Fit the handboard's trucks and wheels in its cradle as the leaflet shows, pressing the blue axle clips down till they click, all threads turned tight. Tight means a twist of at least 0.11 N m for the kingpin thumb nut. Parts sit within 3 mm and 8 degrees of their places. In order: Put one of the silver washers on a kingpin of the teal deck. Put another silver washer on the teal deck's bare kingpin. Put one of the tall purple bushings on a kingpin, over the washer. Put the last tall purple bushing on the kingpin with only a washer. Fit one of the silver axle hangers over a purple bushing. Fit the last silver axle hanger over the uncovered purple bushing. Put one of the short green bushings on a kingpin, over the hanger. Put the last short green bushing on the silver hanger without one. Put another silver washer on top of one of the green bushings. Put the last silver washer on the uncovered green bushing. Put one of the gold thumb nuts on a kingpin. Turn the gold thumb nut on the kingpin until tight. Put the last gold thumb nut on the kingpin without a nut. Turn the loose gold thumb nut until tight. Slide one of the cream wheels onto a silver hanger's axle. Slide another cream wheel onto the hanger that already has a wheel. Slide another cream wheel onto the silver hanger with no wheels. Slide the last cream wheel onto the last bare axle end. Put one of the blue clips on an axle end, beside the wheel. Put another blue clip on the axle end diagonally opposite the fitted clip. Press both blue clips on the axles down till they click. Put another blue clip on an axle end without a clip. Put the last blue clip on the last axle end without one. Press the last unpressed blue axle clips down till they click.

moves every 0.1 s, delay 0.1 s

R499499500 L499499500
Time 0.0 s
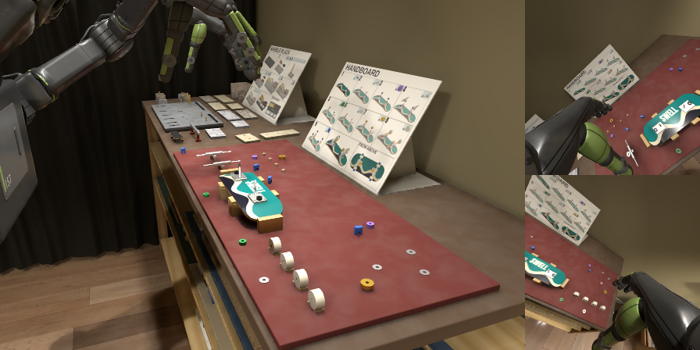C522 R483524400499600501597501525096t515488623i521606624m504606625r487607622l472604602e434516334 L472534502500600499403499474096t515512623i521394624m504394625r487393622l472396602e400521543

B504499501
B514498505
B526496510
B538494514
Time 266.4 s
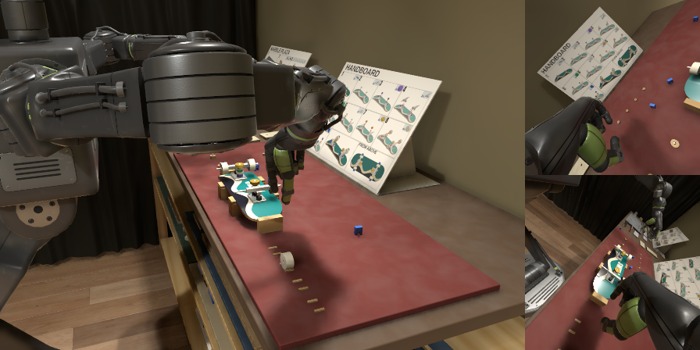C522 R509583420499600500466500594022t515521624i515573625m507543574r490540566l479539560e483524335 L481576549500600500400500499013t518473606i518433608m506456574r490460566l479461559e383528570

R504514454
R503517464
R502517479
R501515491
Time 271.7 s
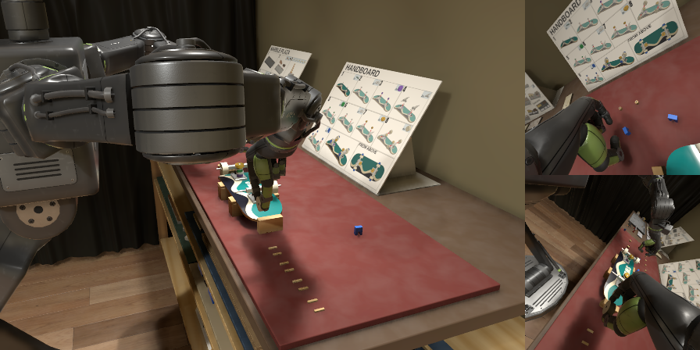C522 R496582435498600499466501594011t515528624i515565625m506545563r490542556l478541551e489519343 L493596524499600500424499435011t518472606i518434608m506457574r490460566l479461559e423529562

R479486539e516484532 L499506499
R484492531e512488527
R490500519
R495507508
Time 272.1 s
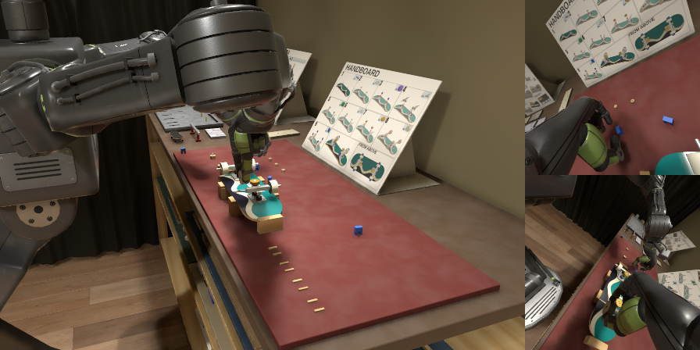C522 R490578449499600499466501594011t515528624i515565625m506545563r490542556l478541551e494513355 L493598524499600500425499434011t518472606i518434608m506456574r490460566l479461559e424530562

R498507502
hold
hold
hold
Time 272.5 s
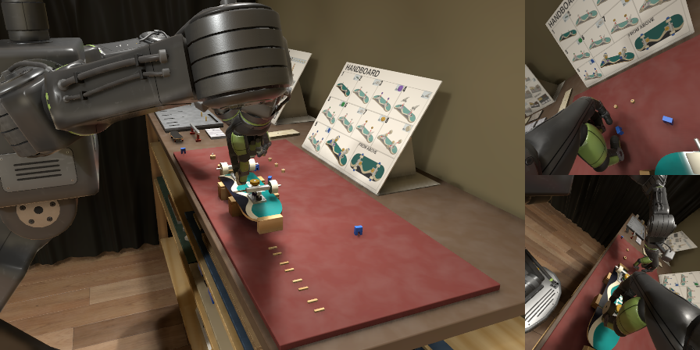C522 R489581450499600499466500594011t515528624i515565625m506545563r490542556l478541551e495514356 L493598524499600500425499434011t518472606i518434608m506456574r490460566l479461559e424529562

hold
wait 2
R491502498
R484505497
R480510497
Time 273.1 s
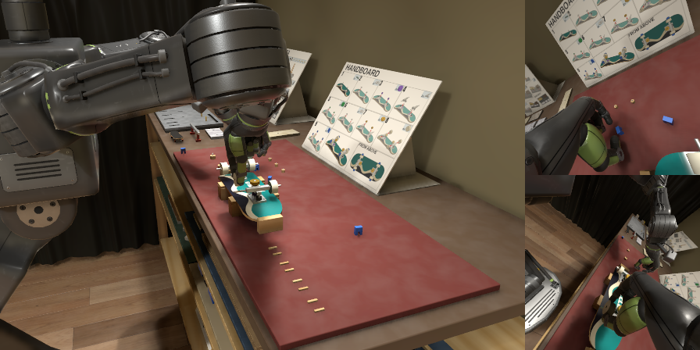C522 R486582449499600499466500594011t515528624i515565625m506545563r490542556l478541551e495514355 L493598524499600500425499434011t518472606i518434608m506457574r490460566l479461559e424529562

R481515497
R491515499
R502512501
R507506503
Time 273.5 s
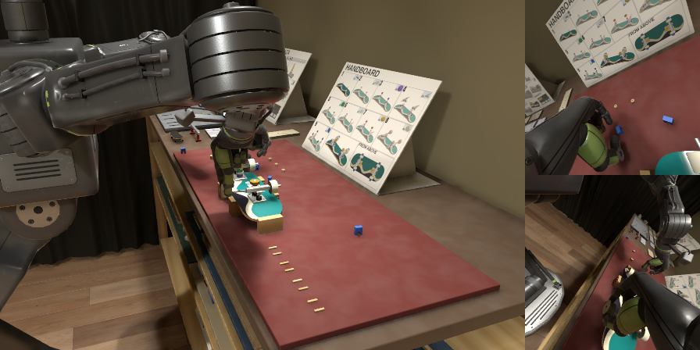C522 R483589449498600499466500594011t515528624i515565625m506545563r490542556l478541551e496516356 L493598524499600500425499434011t518472606i518434608m506456574r490460566l479461559e424529562

R507501503
hold
hold
R499499499
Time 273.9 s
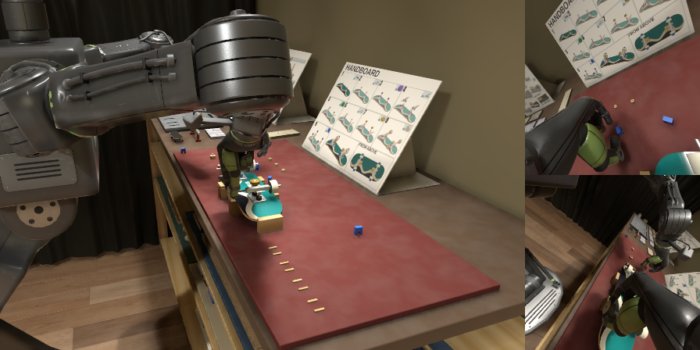C522 R484589450499600499466500594011t515528624i515565625m506545563r490542556l478541551e496517357 L493598524499600500425499434011t518472606i518434608m506456574r490460566l479461559e424529562

Re500497501
hold
hold
hold
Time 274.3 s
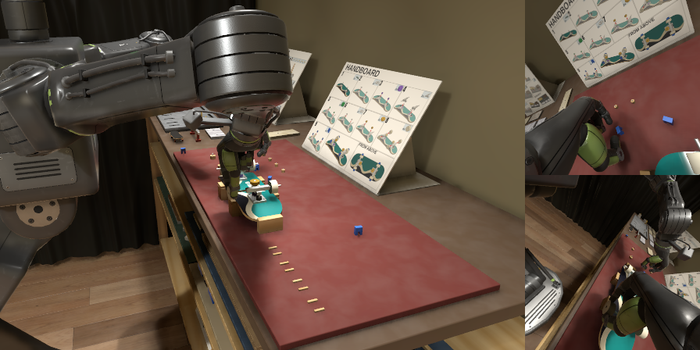C522 R484589450499600499466500594011t515528624i515565625m506545563r490542556l478541551e496516357 L493598524499600500425499434011t518472606i518434608m506456574r490460566l479461559e424529562

R505499502t500514496i502487497r500501500 L502505502500499500500
R510499503 L504510504
R511499504t500513497i502488497 L503514504500499500500
R509499503t501509498i502490498 L501513501t499496500i500506500
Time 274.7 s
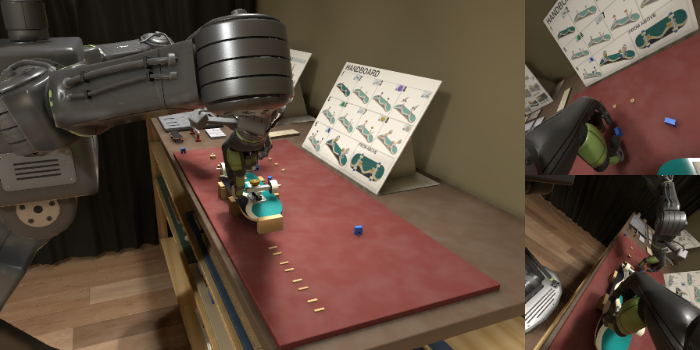C522 R488589451498600499466500594011t514529624i515566626m506545563r490543556l478541551e497517358 L494603526499600500426499433011t518472606i518434608m506457574r490460566l479461559e424532561

R505499502t501503499i501496499 L500508500
Rt501499500i500501500 L499503500t500496500i501506500
Rt500497500i499503500 Li501506500
Rt500495500i500505500 Lt501498500i501506500
